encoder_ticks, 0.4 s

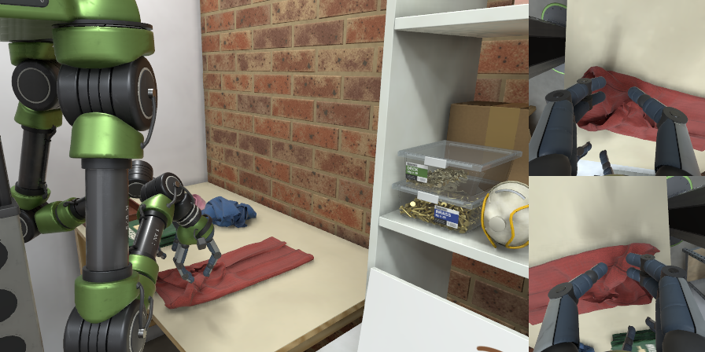R joints -48 -22 140 -35 -95 -128, 294 -76 88, 1 1 -100, -97 24 -1, 26, tips 0 -22 145, 12 21 146, -12 21 147. L joints -45 -24 142 -33 -92 -131, 293 93 88, 1 0 -100, 98 21 1, 31, tips 0 25 145, 12 -23 147, -12 -23 146. Torso joints 603. Base. Camera -131 -867 587, 61 75 -27, 78 -63 0
1501,1798,3642,1653,969,588,26,0,-22,145,12,21,146,-12,21,147,1537,1769,3660,1674,1003,554,31,0,25,145,12,-23,147,-12,-23,146,603,0,0,2048

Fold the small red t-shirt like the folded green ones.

1512,1792,3645,1668,978,565,26,0,-22,145,12,21,146,-12,21,146,1528,1775,3657,1671,996,560,31,0,24,145,12,-24,146,-12,-24,147,603,0,0,2048
